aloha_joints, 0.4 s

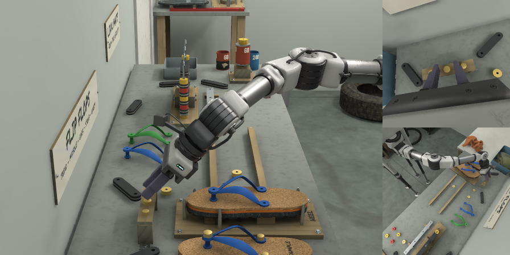R joints 0 98 -101 54 -116 66 67, 990 287 93, 66 -6 -74, -8 -100 0, 34. Torso joints 577. Camera 975 1447 711, -6 -92 -38, -100 7 0
[0.003, 1.703, -1.758, 0.949, -2.022, 1.150, 1.175, 0.31, 0.577]

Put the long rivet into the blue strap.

[-0.015, 1.672, -1.773, 0.918, -2.041, 1.122, 1.182, 0.31, 0.577]
